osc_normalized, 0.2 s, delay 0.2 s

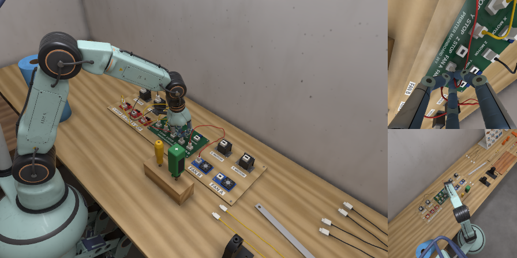R 440 -195 929, 13 -2 -99, 99 4 13, 0, tips 0 -5 147, 9 6 147, -6 4 147. Base. Camera -101 -732 1679, 55 48 -69, 68 -73 4

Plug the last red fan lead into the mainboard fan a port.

[0.002, 0.002, -0.011, 0.000, 0.000, 0.000, 0.95, 0.000, 0.016, -0.011, -0.013, -0.006, -0.007, 0.018, -0.006, -0.010, 0.000, 0.000, 0.000]
